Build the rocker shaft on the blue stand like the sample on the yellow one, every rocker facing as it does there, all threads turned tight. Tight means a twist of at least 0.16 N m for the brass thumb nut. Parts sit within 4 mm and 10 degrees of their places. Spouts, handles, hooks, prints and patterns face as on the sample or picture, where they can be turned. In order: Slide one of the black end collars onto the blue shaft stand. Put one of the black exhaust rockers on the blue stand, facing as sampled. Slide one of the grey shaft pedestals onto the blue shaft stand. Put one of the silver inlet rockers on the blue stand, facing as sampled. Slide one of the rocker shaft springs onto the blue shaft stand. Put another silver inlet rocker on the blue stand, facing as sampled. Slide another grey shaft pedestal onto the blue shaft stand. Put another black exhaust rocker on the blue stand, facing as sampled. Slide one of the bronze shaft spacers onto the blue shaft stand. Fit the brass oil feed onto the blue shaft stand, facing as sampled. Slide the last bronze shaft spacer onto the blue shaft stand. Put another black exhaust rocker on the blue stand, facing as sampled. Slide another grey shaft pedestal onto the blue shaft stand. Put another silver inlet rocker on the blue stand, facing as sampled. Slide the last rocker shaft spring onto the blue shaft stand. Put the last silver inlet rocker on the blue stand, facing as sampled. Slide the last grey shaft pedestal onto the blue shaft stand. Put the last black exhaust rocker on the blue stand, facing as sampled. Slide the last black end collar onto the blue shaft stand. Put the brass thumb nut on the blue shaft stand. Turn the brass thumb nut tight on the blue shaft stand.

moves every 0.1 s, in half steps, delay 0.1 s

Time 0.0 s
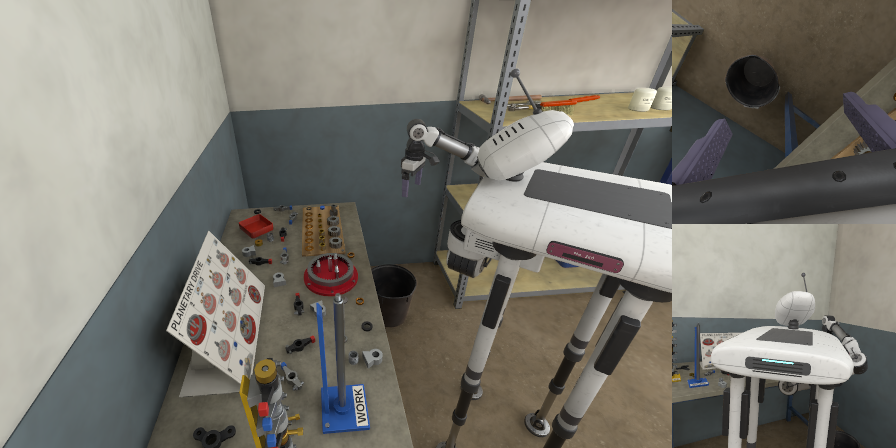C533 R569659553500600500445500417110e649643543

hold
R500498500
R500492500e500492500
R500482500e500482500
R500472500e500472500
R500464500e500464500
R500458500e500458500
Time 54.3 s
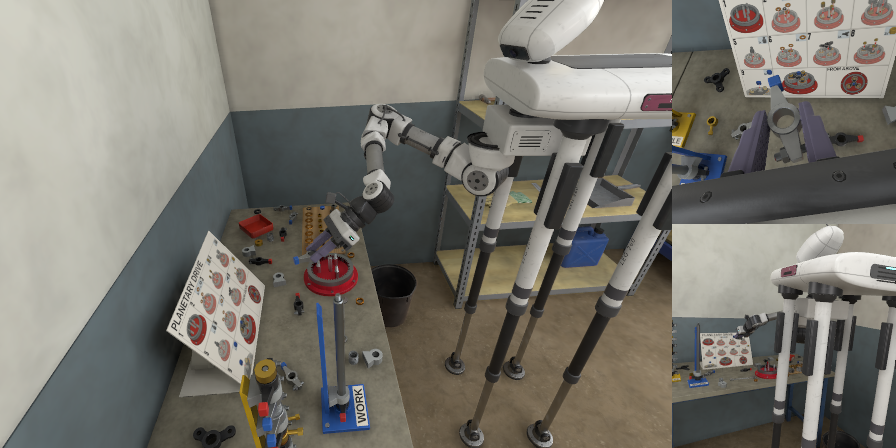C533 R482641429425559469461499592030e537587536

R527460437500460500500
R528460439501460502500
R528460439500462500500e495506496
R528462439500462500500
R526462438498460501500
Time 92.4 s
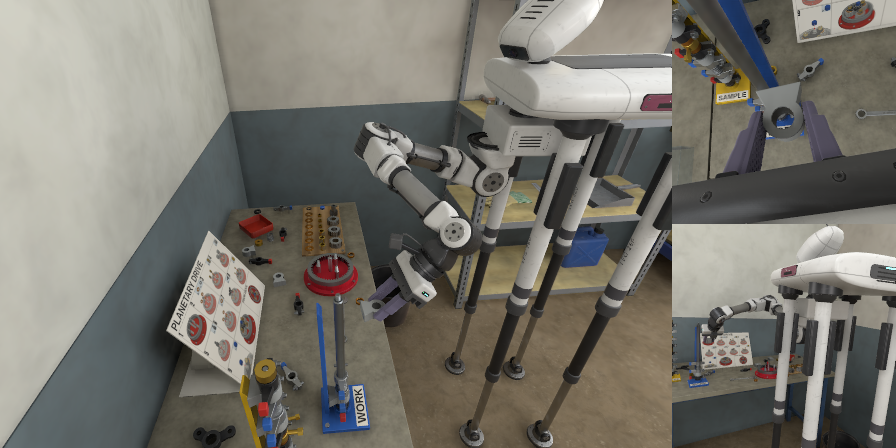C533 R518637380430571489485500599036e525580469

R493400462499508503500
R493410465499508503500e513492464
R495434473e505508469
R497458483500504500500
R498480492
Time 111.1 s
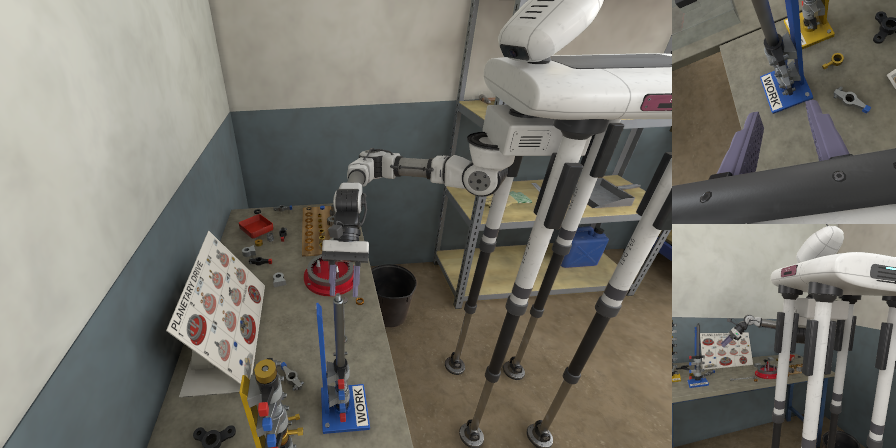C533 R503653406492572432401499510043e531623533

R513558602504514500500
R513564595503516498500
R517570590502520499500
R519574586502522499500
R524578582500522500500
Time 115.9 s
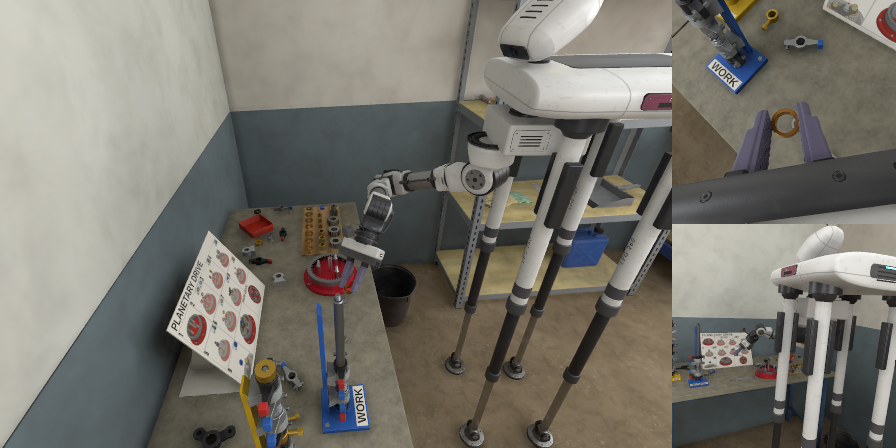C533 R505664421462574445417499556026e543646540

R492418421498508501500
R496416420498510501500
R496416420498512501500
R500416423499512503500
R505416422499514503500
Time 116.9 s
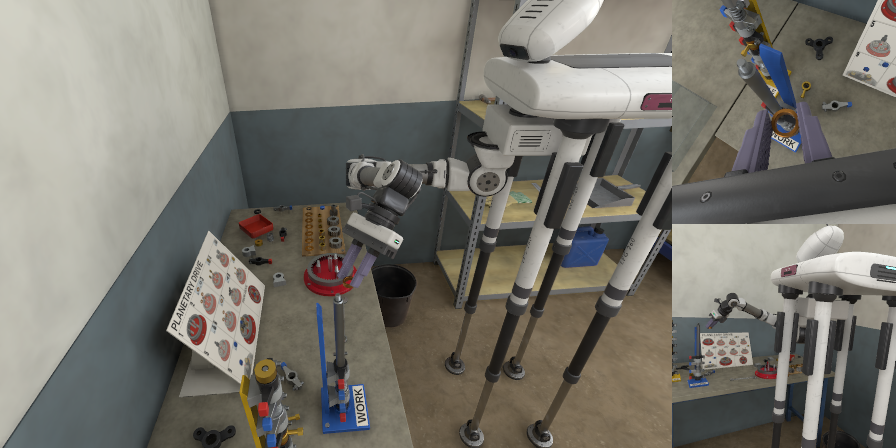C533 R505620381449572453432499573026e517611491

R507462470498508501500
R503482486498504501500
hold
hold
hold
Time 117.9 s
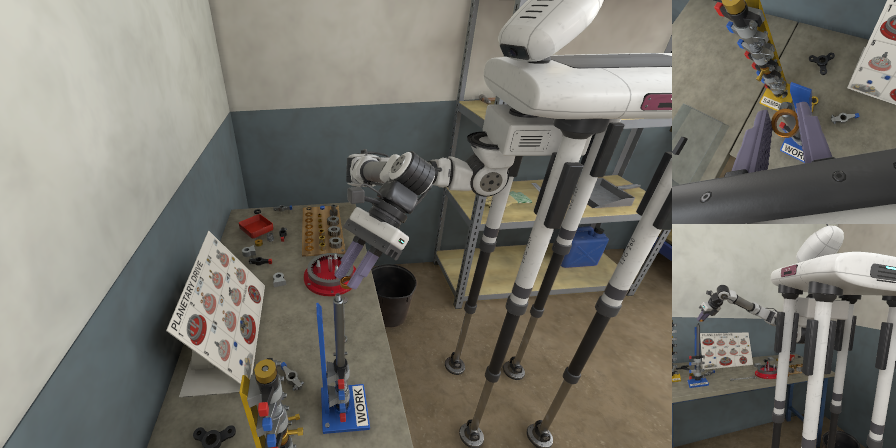C533 R501612369445571455437499577026e518605478

R488526491
R499526498
R501530502
R500548500
R500570500
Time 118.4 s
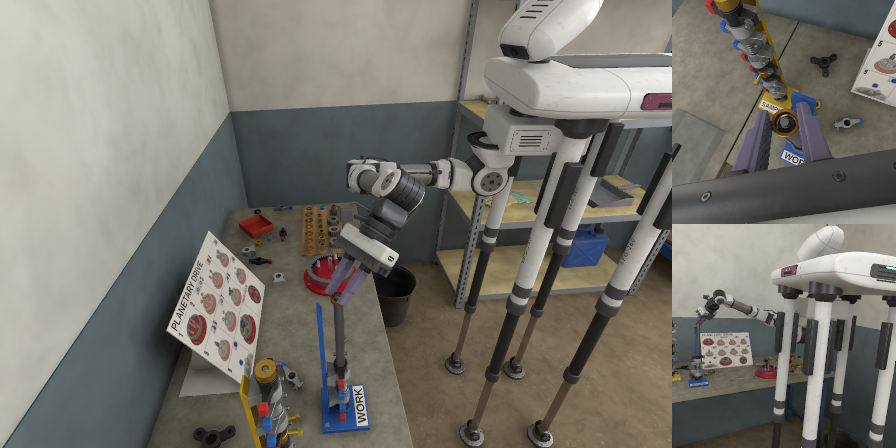C533 R499619367445571456437499577026e518608478

R500592500
R500604500
R500608500
R500606500
R500596500
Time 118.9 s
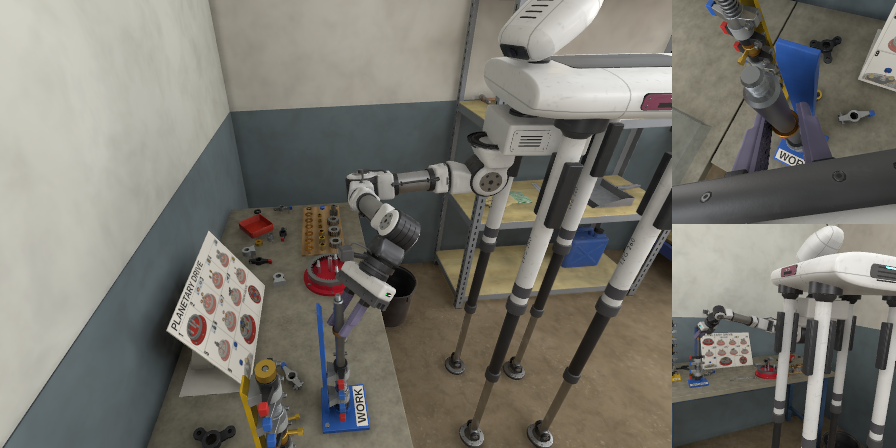C533 R499642367445571455436499577026e518620481

R500582500
R501564502
R501550502
R500534500
R500520500502500499510
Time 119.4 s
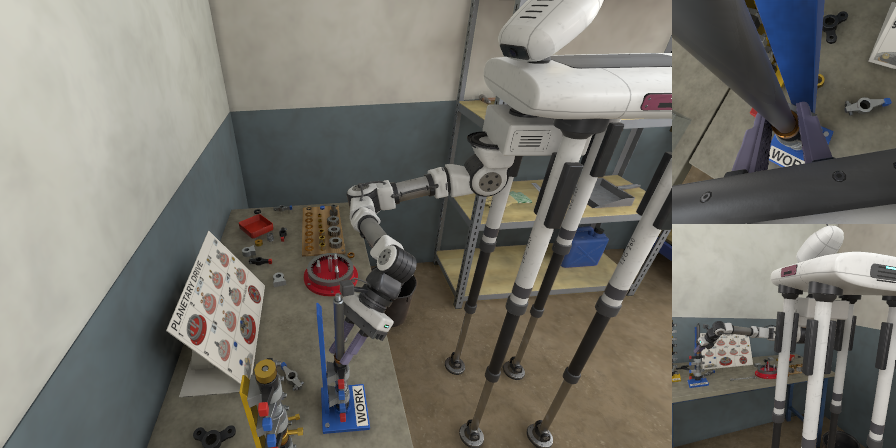C533 R499662367445571455436499577026e519631483

R500510500502500499507
hold
R500502500
hold
hold
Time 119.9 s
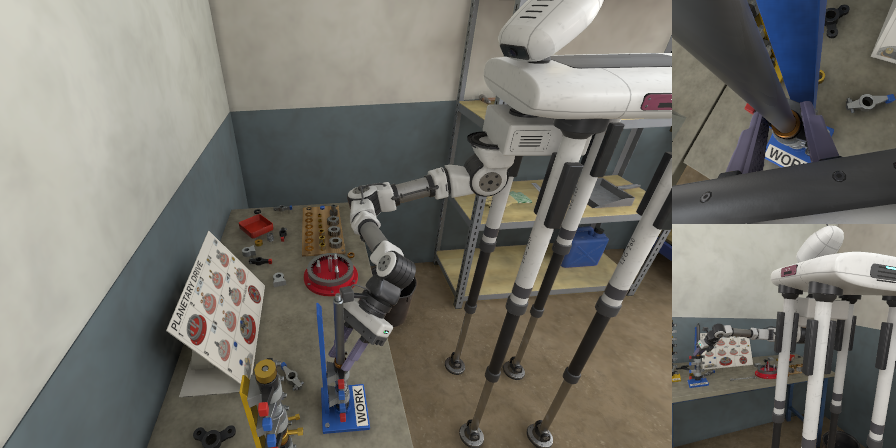C533 R499665367445571456436499577033e519632483

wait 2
R506498506
R512496512
R524494521
R536490529497500499500
R551488542
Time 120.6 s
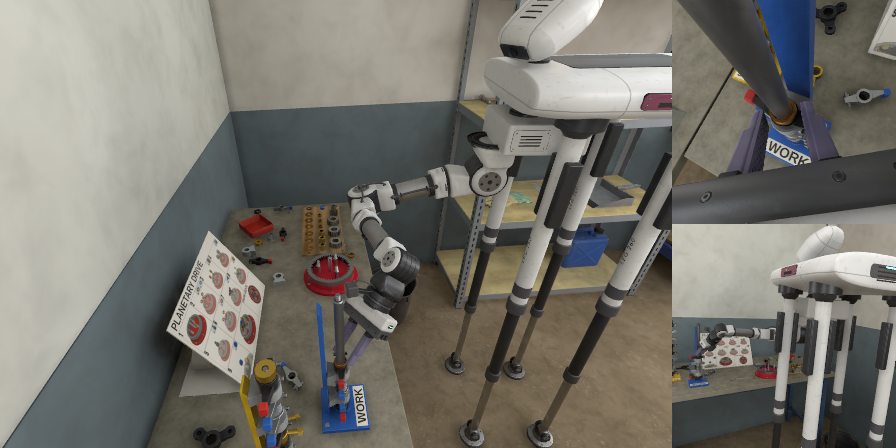C533 R503664370445571456436499577033e519632485

R560488553500500500513
R564492560
R559494560
R544498546
R528500530
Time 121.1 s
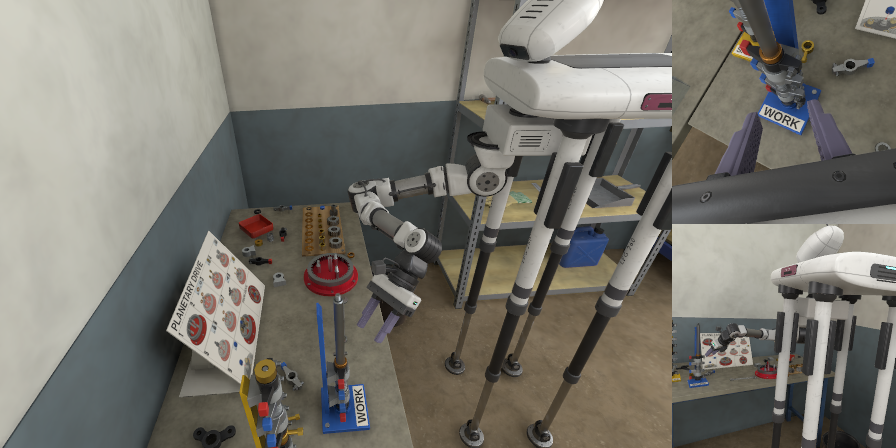C533 R517662384445571455436500577046e520634495

R513500513
R503500505
hold
hold
B504499500
B514497500
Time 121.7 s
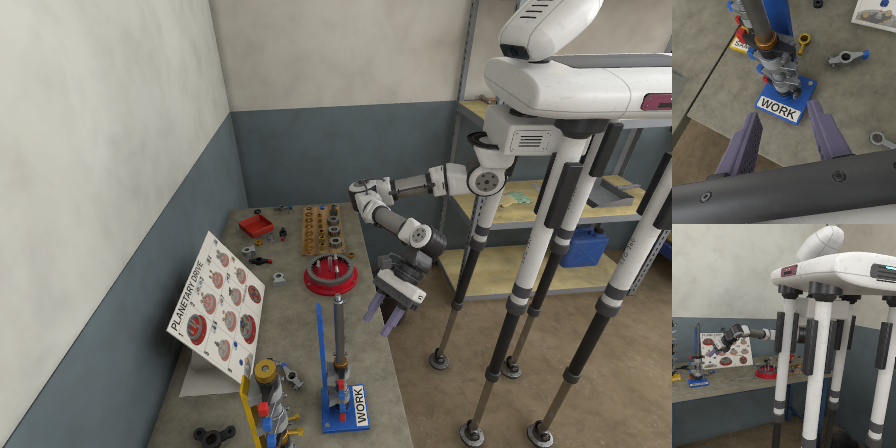C533 R520662387445571455436500577046e521634498

B529494500
B543490500
B553488500
B558487500
B556487501
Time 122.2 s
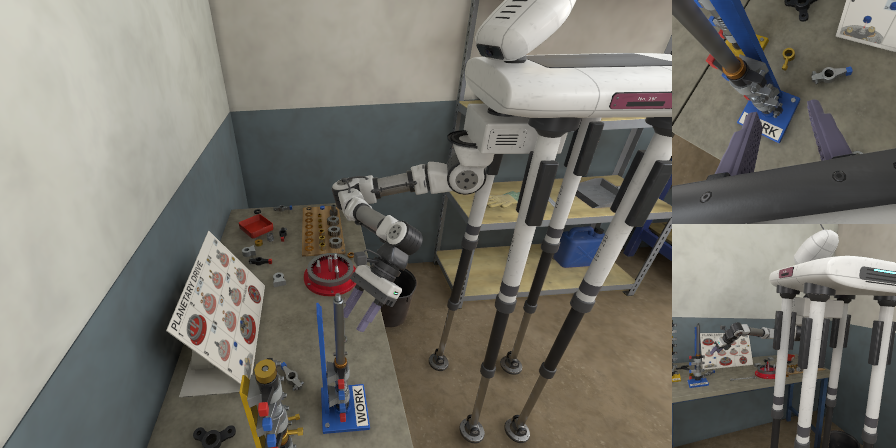C533 R504662392445571455436500577046e505634502

B549489501
B538491500
B524495500
hold
hold
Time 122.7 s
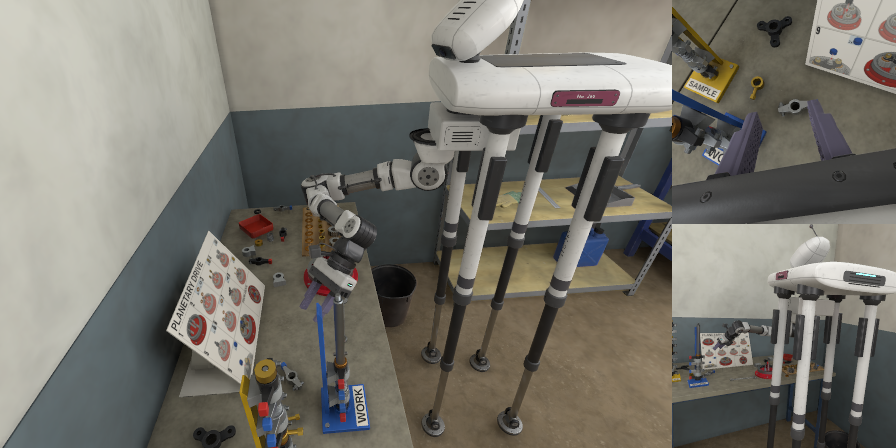C533 R480662399446571455436500577046e481634509

hold
hold
hold
hold
hold
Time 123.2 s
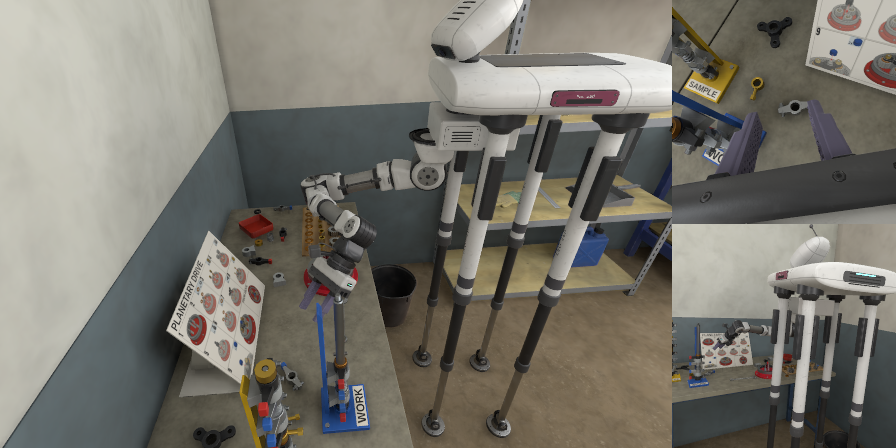C533 R481662399446571455436500577046e482634509

R492508495502498496500
R482518490506498494500
R470534481512496488500
R462548472516492481500
R455558464521490476500
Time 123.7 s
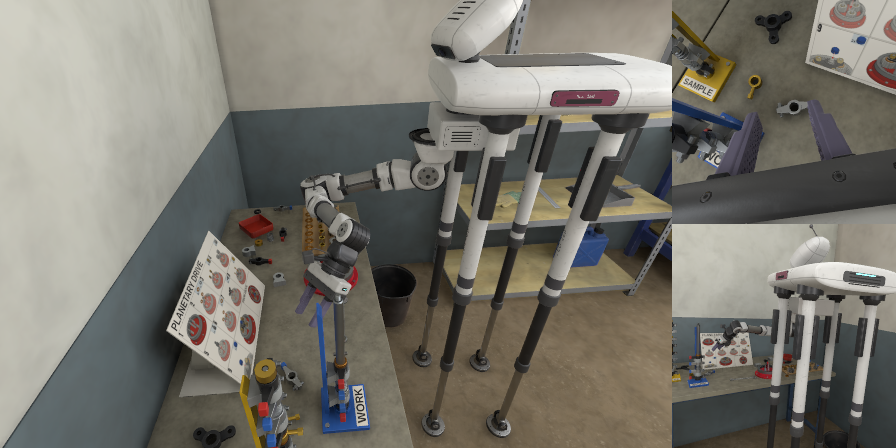C533 R478665396449575457435499576046e482634507

R456562459522490475500
R461560455523490477500
R467560452523490477500
R472558447523490477500
R479556442525490476500
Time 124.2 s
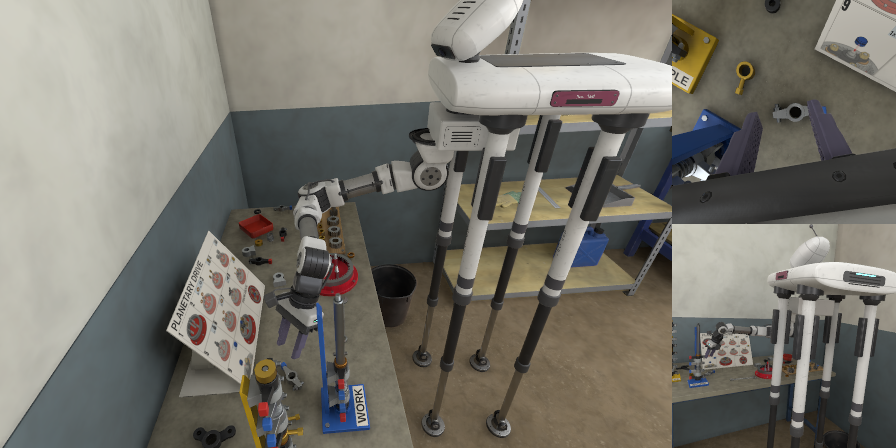C533 R467681385471591471428499570046e481634493

R487554440526490477500
R494552436525492480500
R500546434524492481500
R504540441522494482500
R505528455516496488500
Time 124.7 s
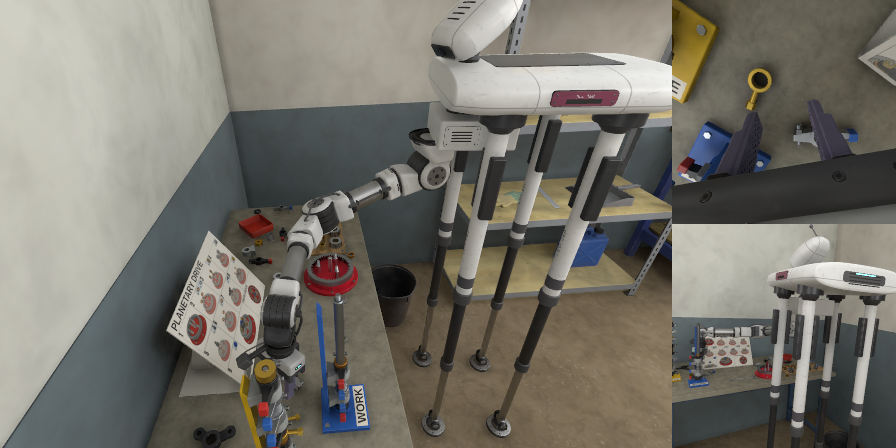C533 R465695369492599492422499563046e488633463

R504518472510498494500
R502508487503498498500
hold
R498500501500500500500
hold
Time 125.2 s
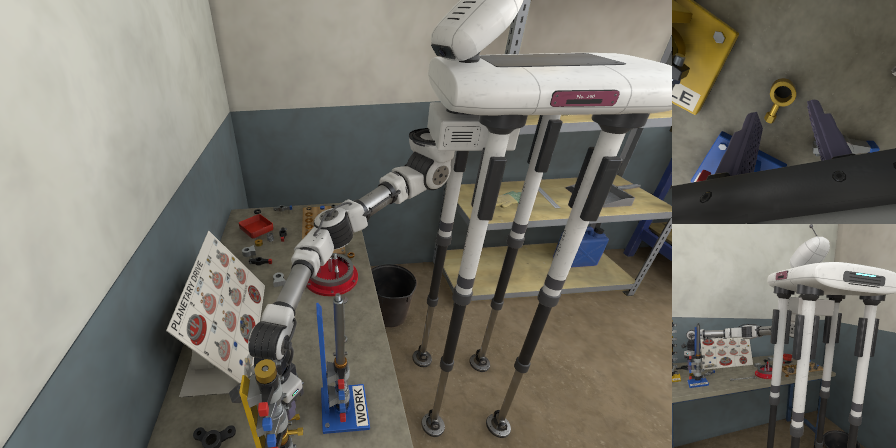C533 R466699362499600501421499561046e496631447

hold
R498508497
R497520495500502500500
R496534493
R496540493500502500500
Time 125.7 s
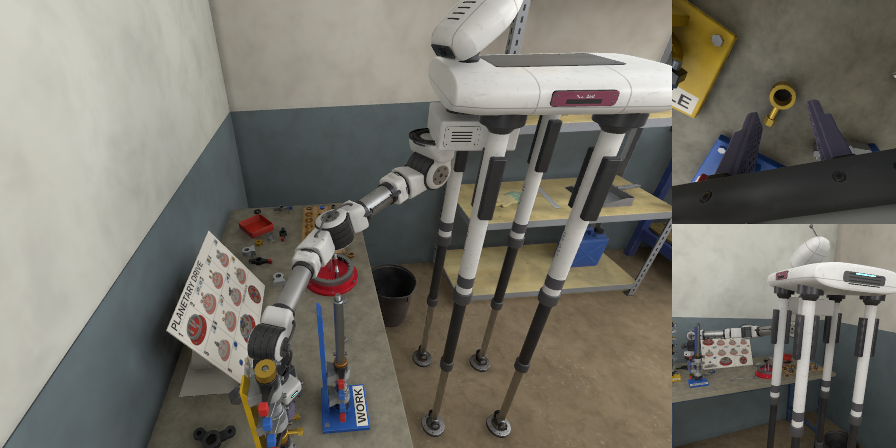C533 R465701362500600501421499561046e498632446

R497538495
R498532497
R498524501
R500514500
R500506500
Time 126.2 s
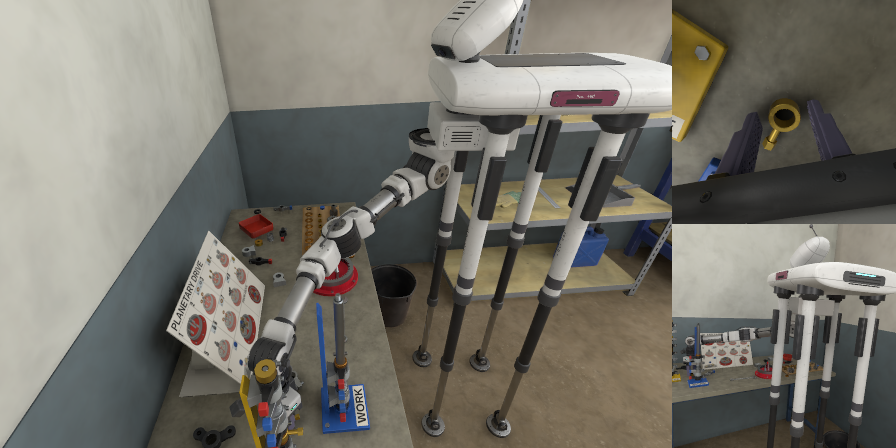C533 R465710361500600501421499562046e502635442

hold
hold
R498500501500500500473
hold
hold
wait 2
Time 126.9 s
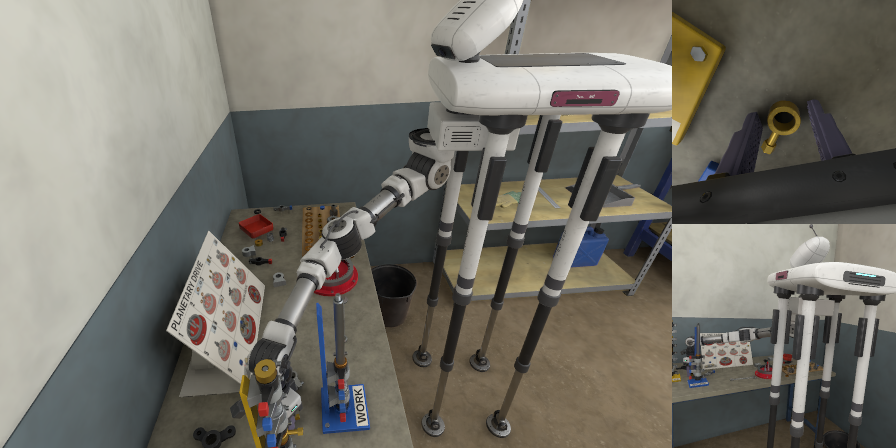C533 R465711361500600501421499562046e502636442

hold
hold
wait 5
R502498499
hold
hold
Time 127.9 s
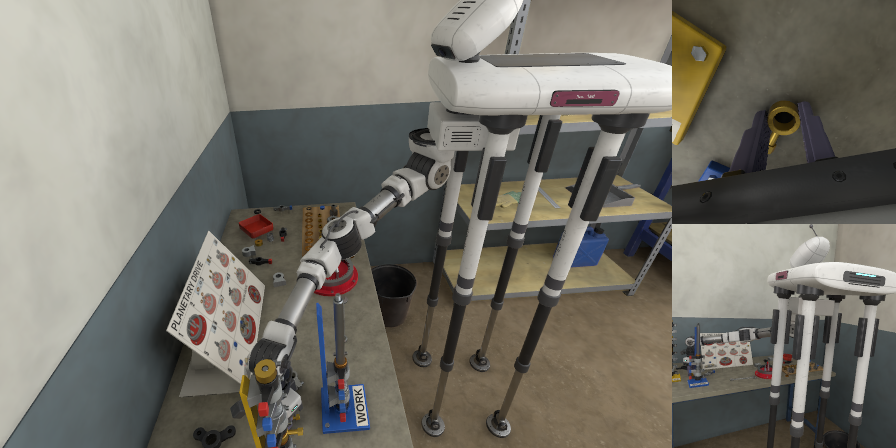C533 R465711361500600501421499562029e502636442

hold
R500492500
R500482500
R501464502
R501450506
R504438526500496500500
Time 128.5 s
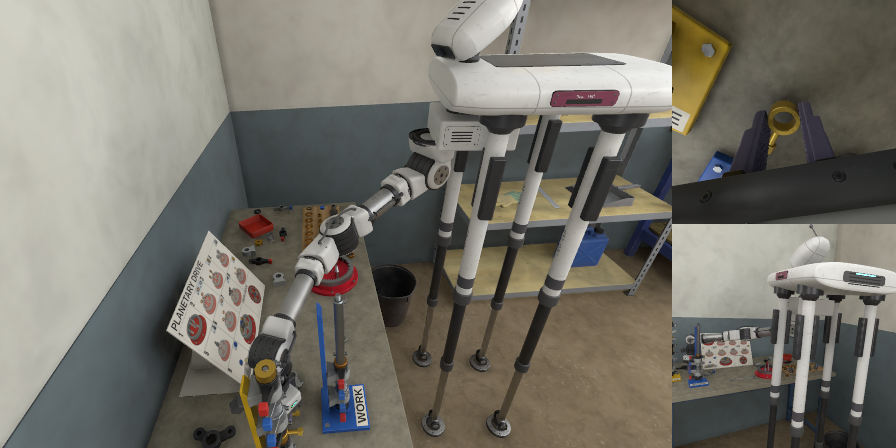C533 R465706361499600501421499562029e500634443

R508438549498490501500
R516456577497484502500
R523480596497480502500e444516625
R530502601498476501500e460528624
R536518598499474498500
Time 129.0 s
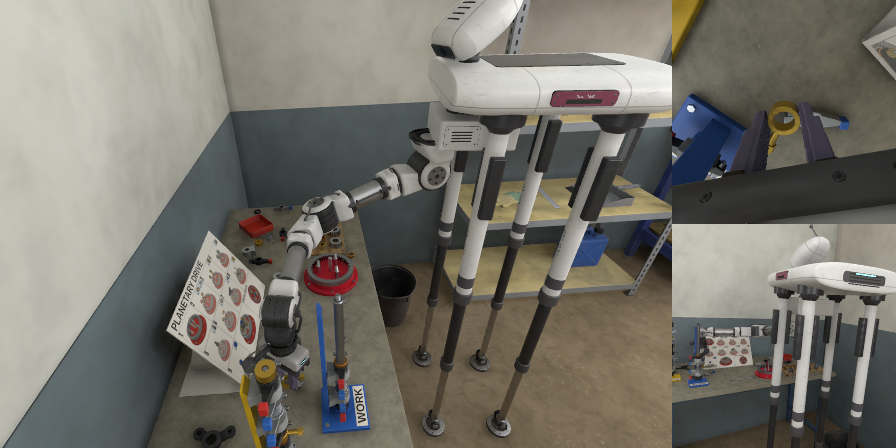C533 R468695378497600498414498552029e487632466

R536528590502474499500
R532532581505476497500
R524540560507482496500
R517548539505488497500
R510548520502492499500
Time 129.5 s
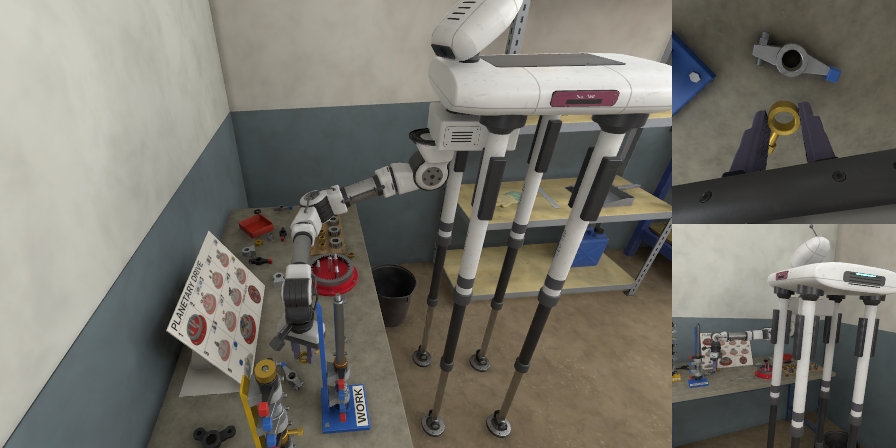C533 R476703398499600500406499534029e483638488

R503538510
R501526502
R500518500500500500510
R500510500500500500509
hold
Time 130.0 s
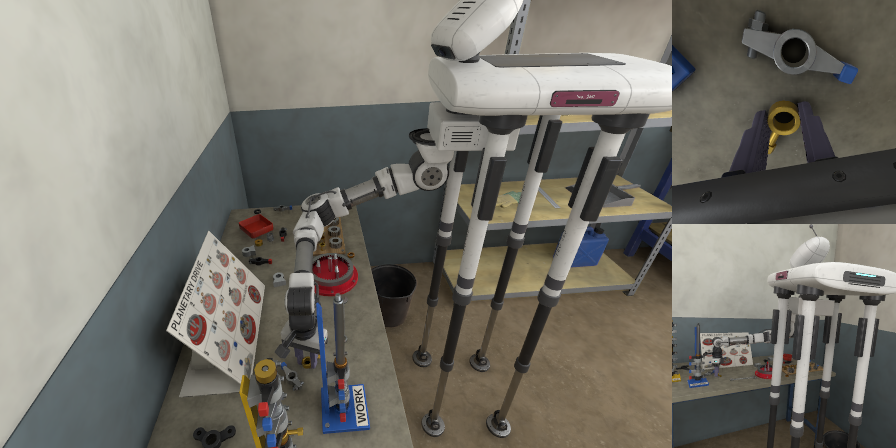C533 R477711400499600500405499532029e484642490

hold
hold
hold
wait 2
R499498498496500500500
R501498497489500502500
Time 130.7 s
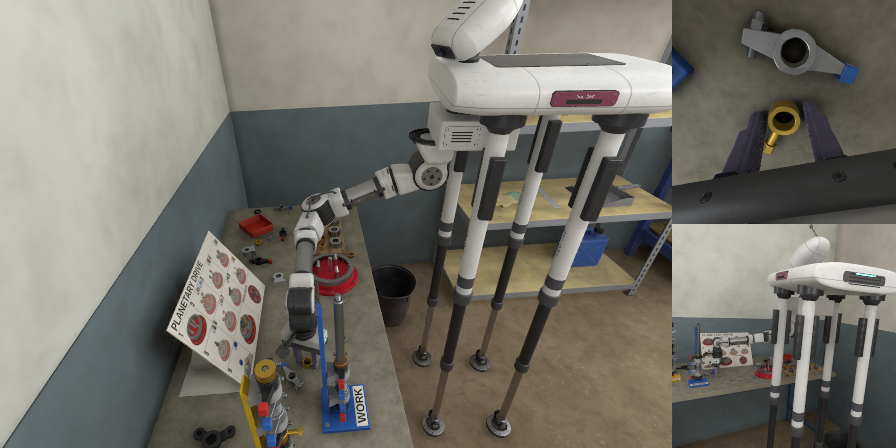C533 R477711400499600500405499532038e484643490

R499498498479500508500
R499498498471500510500
R498498497465500512500
R500498496463500513500
R500498496463500513500
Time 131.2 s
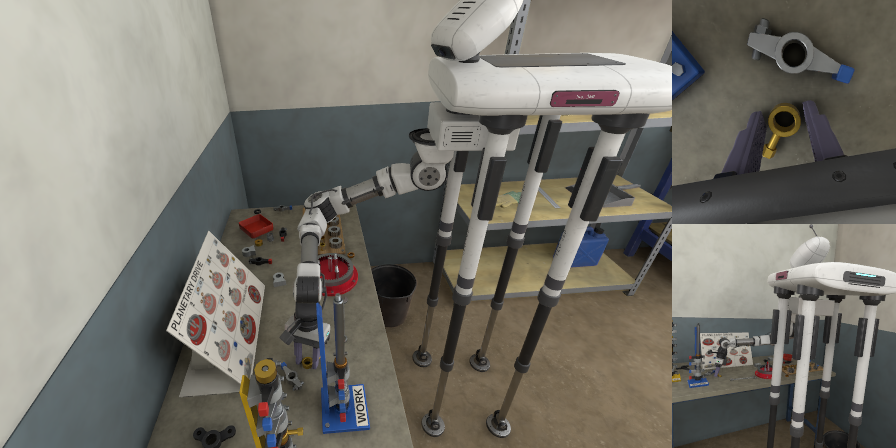C533 R476710399491597477405499532038e485647502

R501496497462500511500
R499496498462500511500
R499496498463500513500
R499498498463500513500
R499498498467500511500
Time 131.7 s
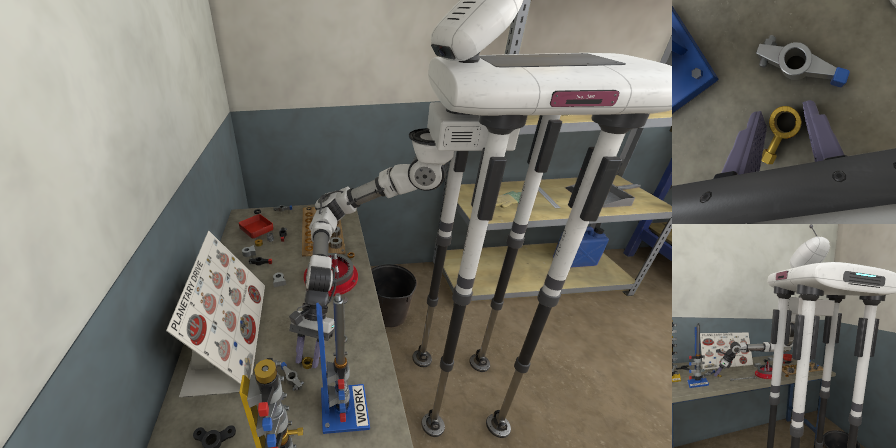C533 R477710398482582446405499532038e493657519

R500498500475500508500
R500498500484500505500
R500500500492500502500
hold
hold
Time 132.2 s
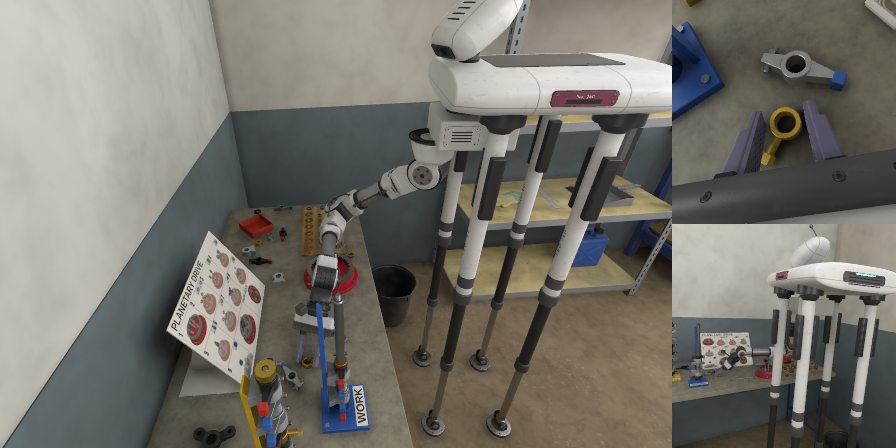C533 R477709398478571433405500532038e501664527

R500500500500500500481
hold
hold
hold
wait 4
R500492500
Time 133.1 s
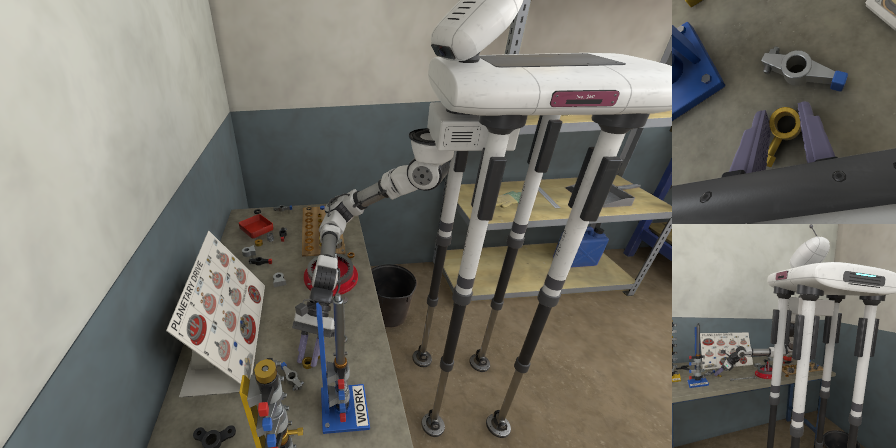C533 R477709398478571433405500532028e501665528

R500482500501500502500
R500464500
R500448500
R500428500
R503412498500502500500
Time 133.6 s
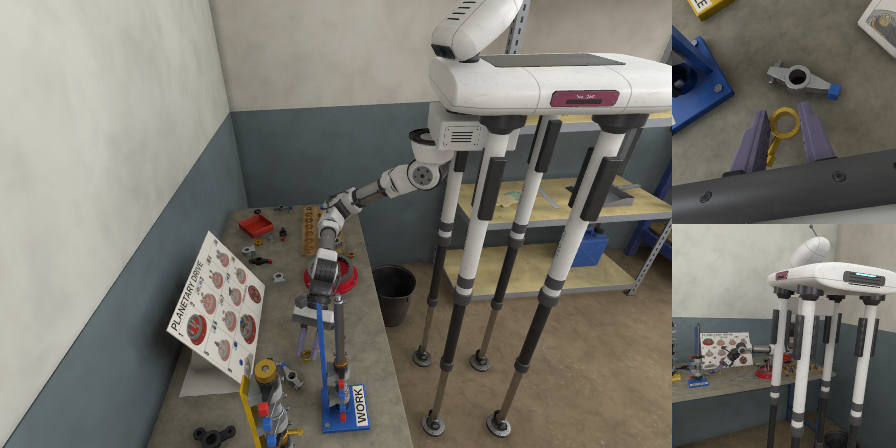C533 R477701398477571434405499532028e499662528

R504400495
R508396493500504500500
R511394491500506500500
R515394486500508500500
R520396483500510500500
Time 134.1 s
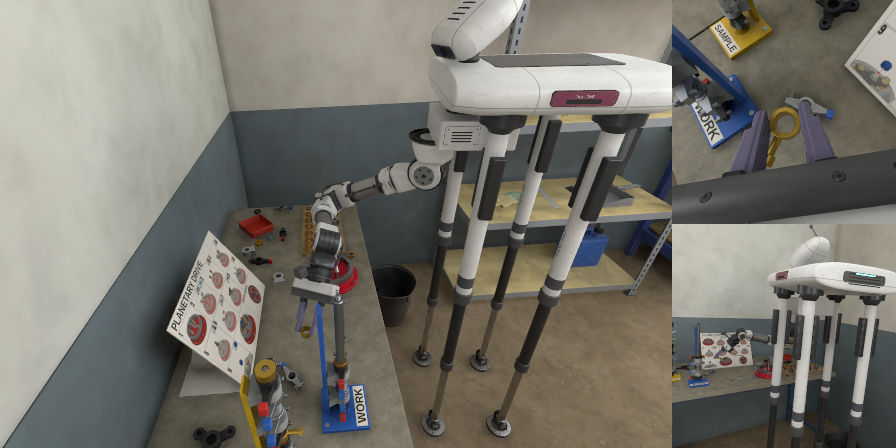C533 R479674397475571435406499535028e492652525

R524398478500512500500
R529400475500514500500
R533402473498516501500
R535406469498518501500
R539408467500520500500
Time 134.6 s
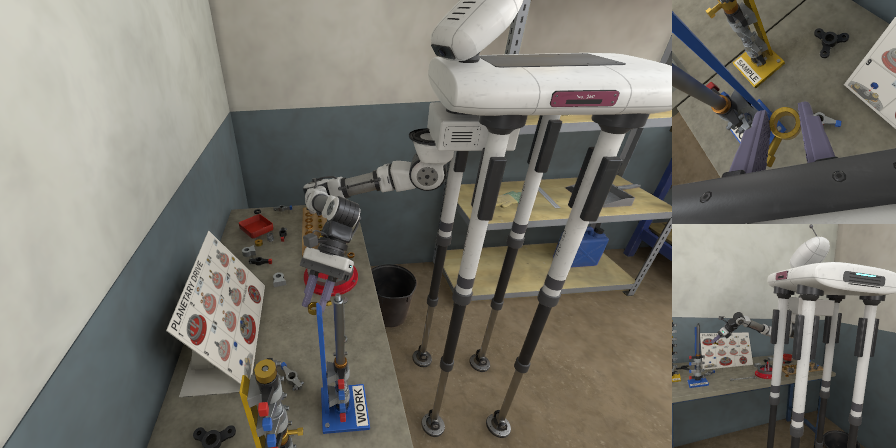C533 R486648391466571438412499547028e483639511

R544412464500520500500
R547414462500522500500
R550416458500524500500
R551418457500526500500
R551424460500524500500e515370423
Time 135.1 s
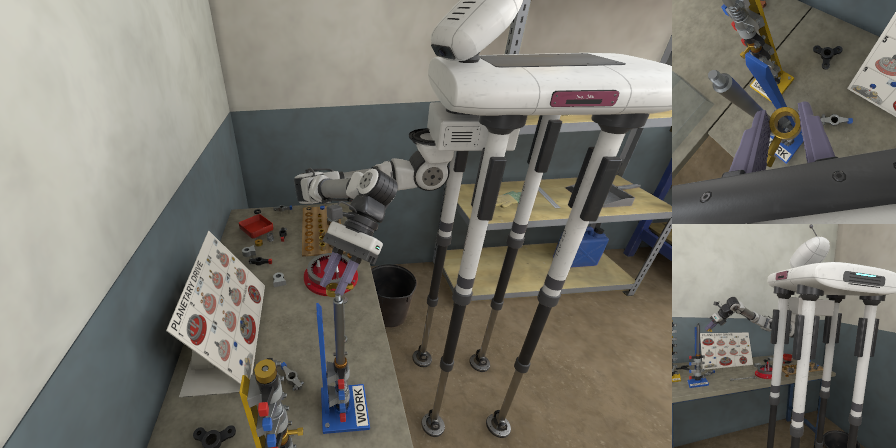C533 R499623380453571447425499566028e480616481

R544432464500522500500e522344452
R532448476498516501500e526374470
R520468483500510500500e519436477
R509486492
hold
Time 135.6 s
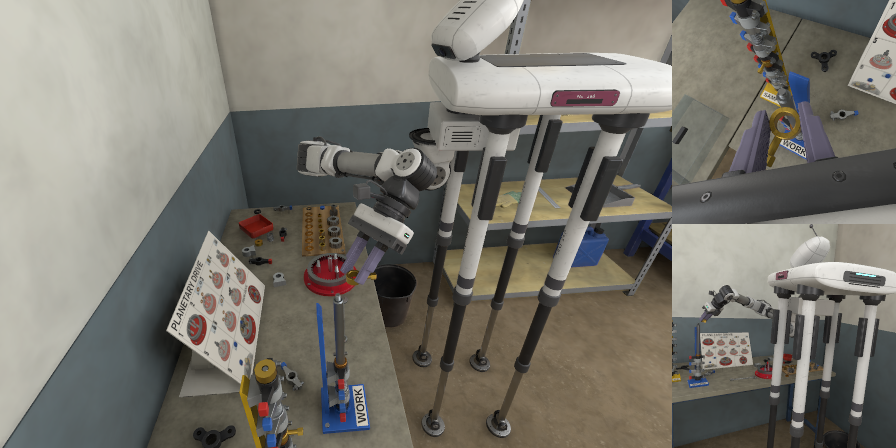C533 R507611374447571454434499575028e485591473

hold
hold
R489502490
R477502481497500499500
R464508471
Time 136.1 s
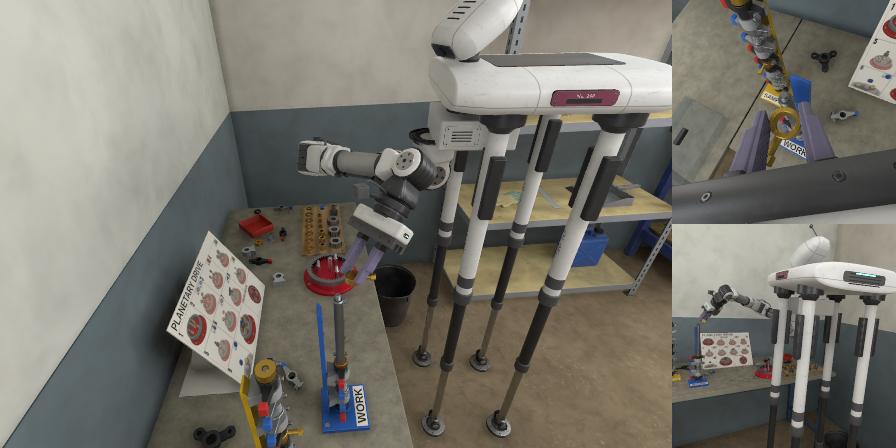C533 R505611373447571454434499575028e485591472

R459514466
R471520475
R489524490
R499526498
R500530500
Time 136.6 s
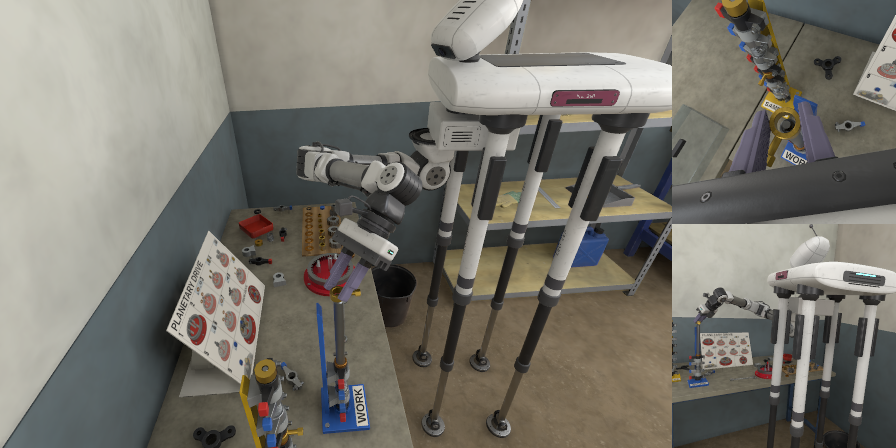C533 R499617367447570453433500575028e484595471

R500544500
R500564500
R500586500
R500600500
R500606500
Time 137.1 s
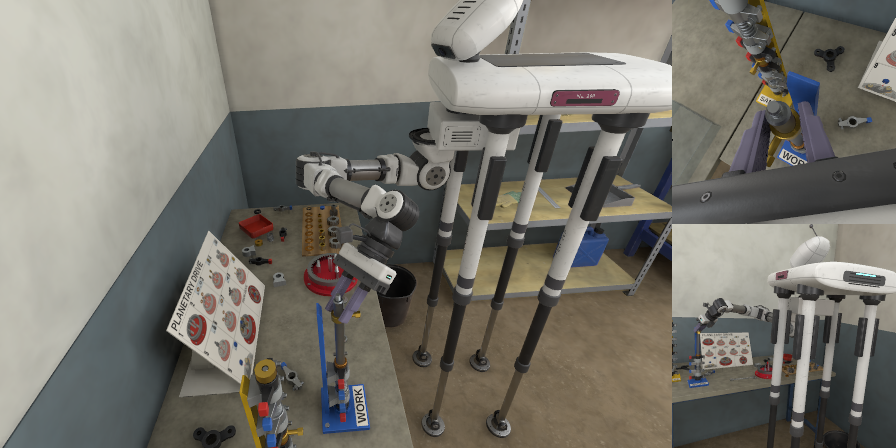C533 R499635367447570453433500575028e483604472

R500602500
R500590500
R500576500
R500560500
R500548500
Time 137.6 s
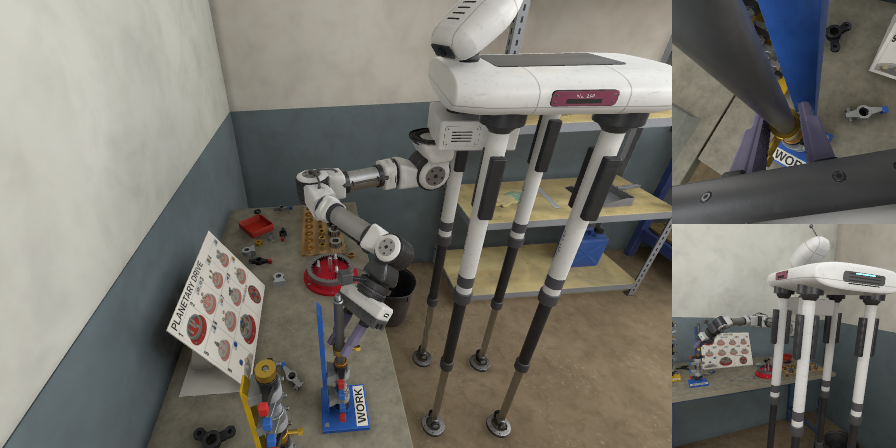C533 R499657367447570453433500575028e482615472

R500532500
R500520500500500500510
R500508500500500500507
hold
hold
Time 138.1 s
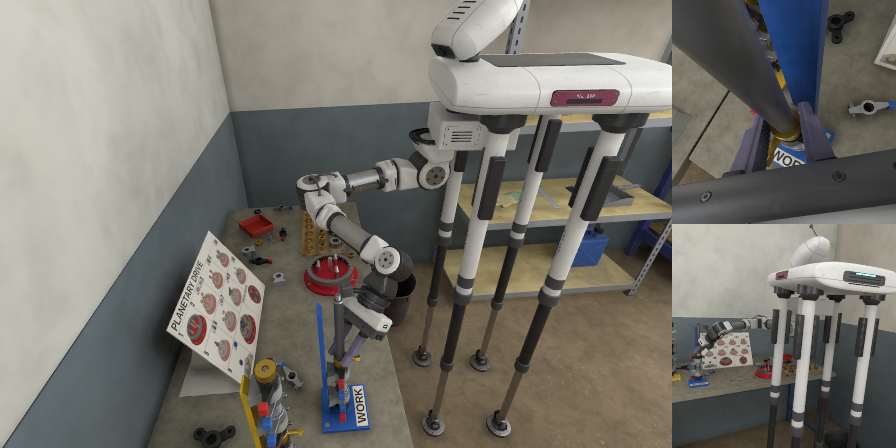C533 R499662367447570453433500575028e482618472

hold
hold
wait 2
R500492500
R503480501501500502500
R508464505
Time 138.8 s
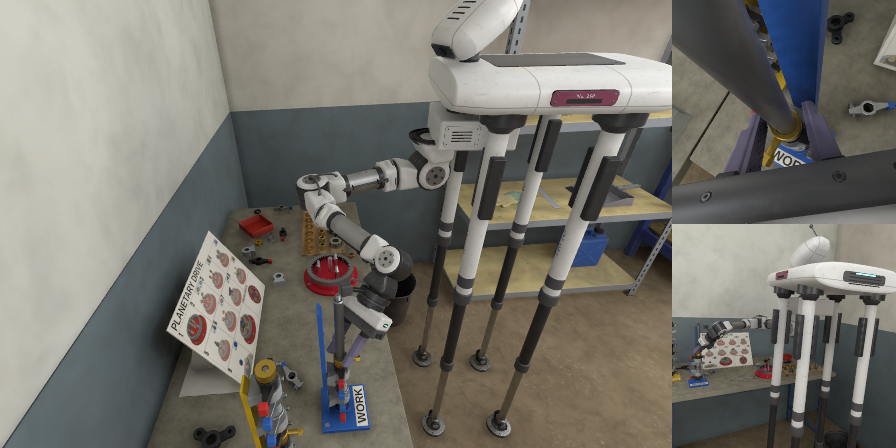C533 R499661367447570453433500575035e482617472

R515454514
R529450536500498500500
R539452561500494500508
R524456582502486499500
R497458593502478499500
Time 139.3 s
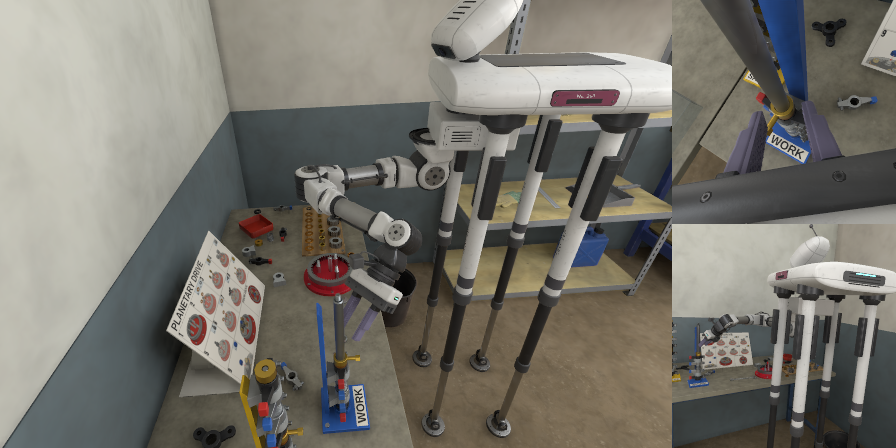C533 R505649376448570451431499572035e481612476

R474462597502472499500
R465464596502470499500
R459466595501470497500
R459468595501468497500
R460474596503466498500
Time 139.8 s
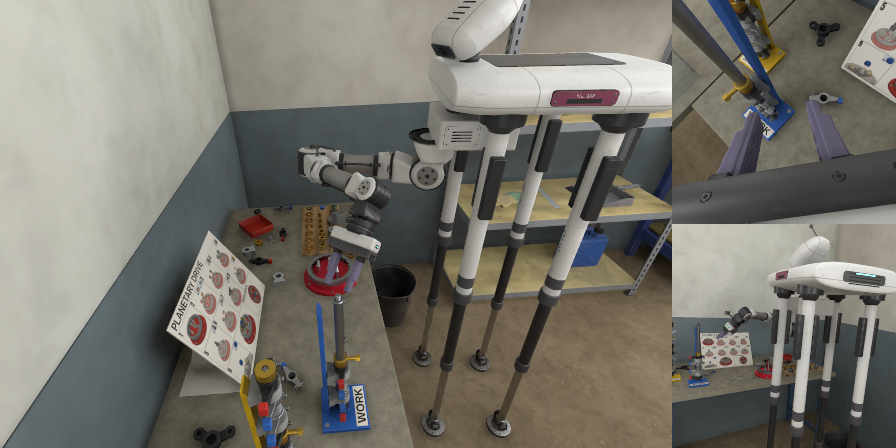C533 R498639401463571441415499553043e480610512

R464480599504466500500
R472492601506464499500
R481504600508462498500
R490514599508462498500
R498522597510462497500
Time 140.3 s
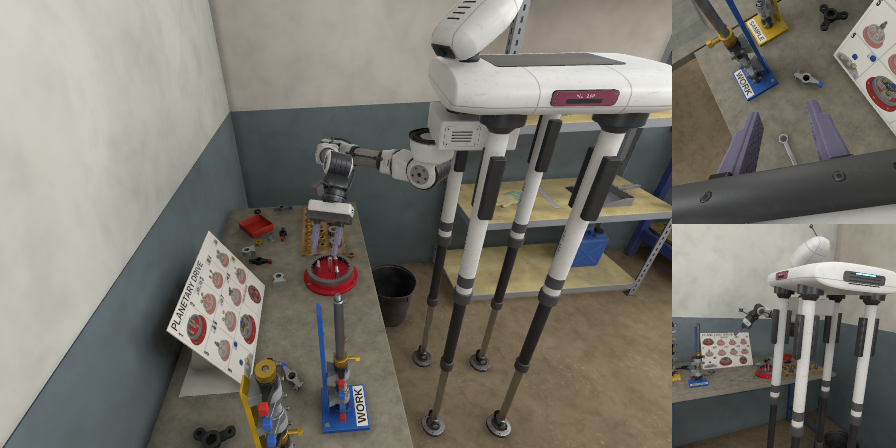C533 R490637427484575436403499523043e495617550

R506532595511462498500
R513538591512462500500
R519546589514462501500
R523550589514462501500e557540536
R527554587515462502500
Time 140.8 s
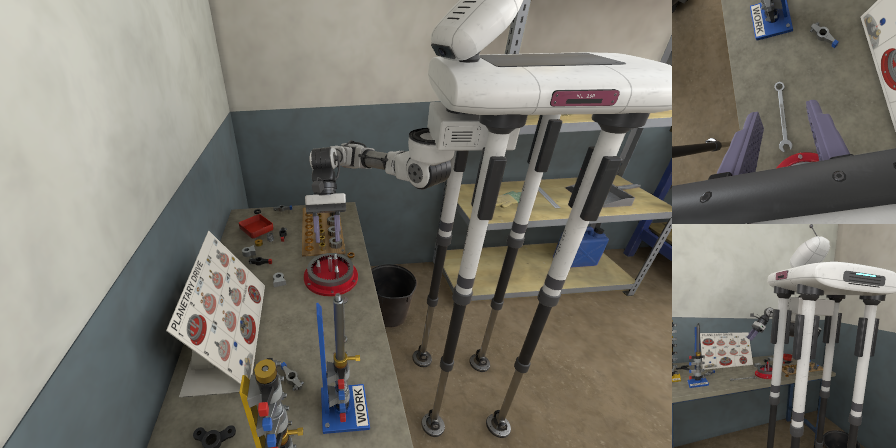C533 R493646452506581442401500489043e512628567

R529560587515462502500
R531562586514462503500
R532562588512462504500
R530564589512464504500
R529566590509464504500
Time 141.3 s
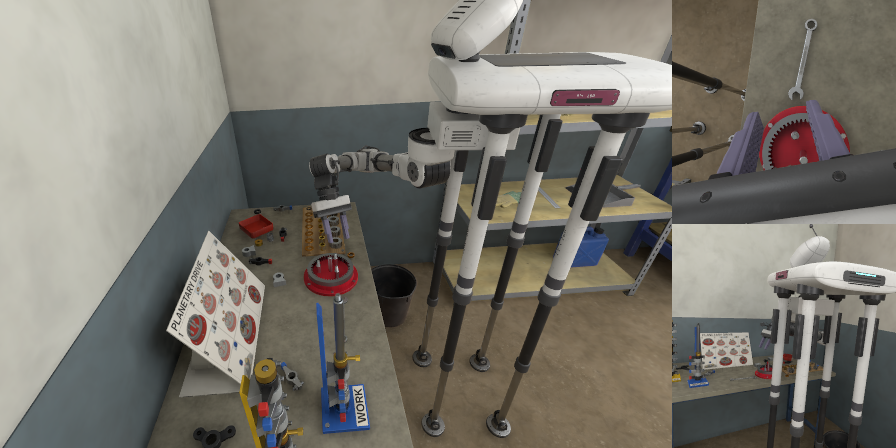C533 R501661475521587456410500457043e529637576

R526568589503464501500
R524568590499464498500
R520570588497466495500
R517570586493468492500e558498514
R514570585488470488500e544484515
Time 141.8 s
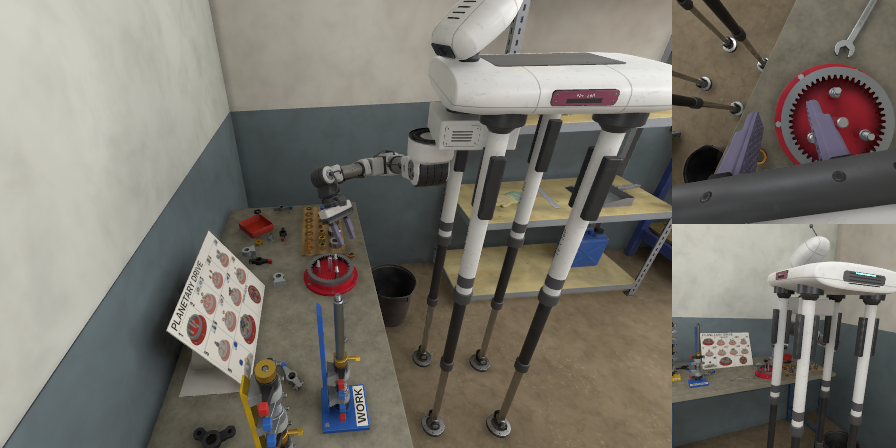C533 R508681500537586464429500429043e553643581

R511568584486472485500e524472513
R506564576486476480500e502476508
R502558564485482479500e484476505
R497542546487488482500e474474504
R497526530493492488500e478482502
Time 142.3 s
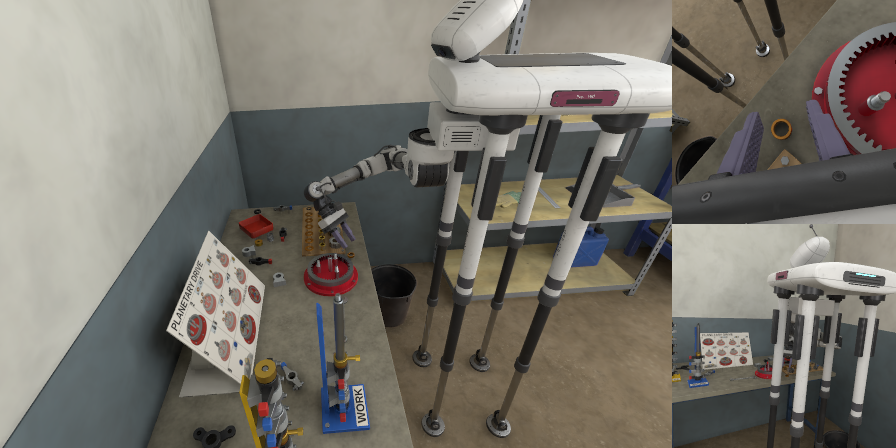C533 R509696517556574462443501418043e555638583

R498512513
hold
hold
hold
R503508498
R509518495
